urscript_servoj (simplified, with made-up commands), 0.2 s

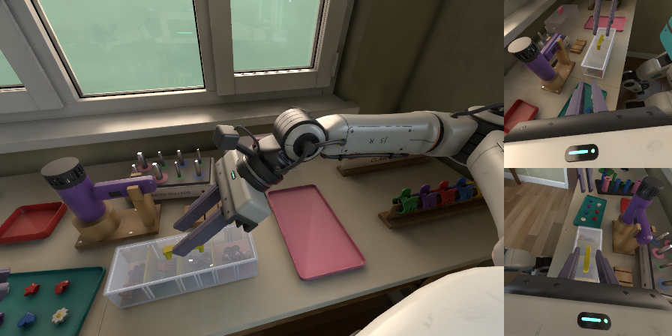R joints 84 61 -82 130 -85 46 -7, 395 -48 117, 20 71 -67, 96 -28 0, 39. L joints 41 64 -25 109 114 -79 133, 433 197 135, 11 -76 -65, -99 -14 0, 16. Torso joints 211. Base. Head -30 38. Camera 145 -43 443, 68 -39 -62, -50 -87 0
right: servoj([1.4679, 1.0712, -1.4348, 2.2758, -1.4843, 0.8072, -0.1255])
right: rq_move(178)
left: servoj([0.7108, 1.1223, -0.4408, 1.9046, 1.9887, -1.3815, 2.3194])
left: rq_move(222)
set_torso([0.211])
set_base([0.000, 0.000, 0.0000])
set_head([-0.5236, 0.6706])

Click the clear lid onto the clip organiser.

right: servoj([1.5209, 1.1509, -1.3856, 2.2896, -1.3449, 0.8649, -0.1982])
left: servoj([0.7064, 1.1226, -0.4415, 1.9055, 1.9868, -1.3781, 2.3170])
set_torso([0.213])
set_base([0.000, 0.000, 0.0003])
